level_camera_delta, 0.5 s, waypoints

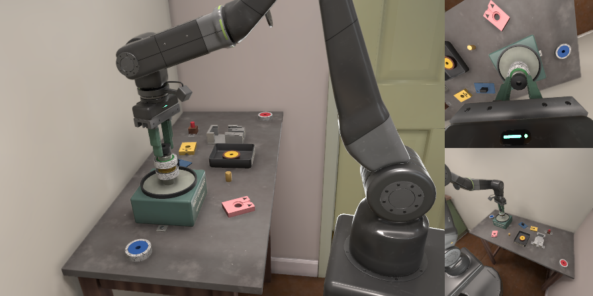R -168 373 784, 1 100 0, -47 1 -88, 32. Base. Camera 1447, -3 44 90, 100 7 0

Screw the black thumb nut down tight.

R500500500500558501490 B500500500
